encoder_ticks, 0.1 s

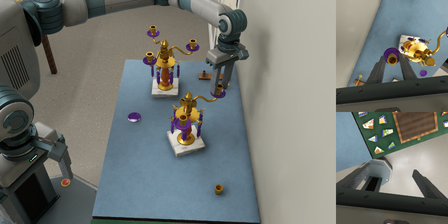R joints 110 47 -87 122 -69 97 -103, 478 -211 1180, 0 0 -100, 0 -100 0, 128. L joints 80 65 -77 92 89 -94 1, 588 484 1009, -3 -5 -100, -43 -90 6, 40. Torso joints 763. Base. Camera 893 -414 1821, -35 61 -71, 87 50 0
3297,2579,1055,3437,1258,3152,876,128,2955,2790,1174,3097,3060,974,2058,40,763,0,0,2048

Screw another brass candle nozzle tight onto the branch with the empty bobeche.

3297,2579,1054,3437,1258,3152,876,128,2947,2789,1184,3096,3059,970,2490,40,763,0,0,2048
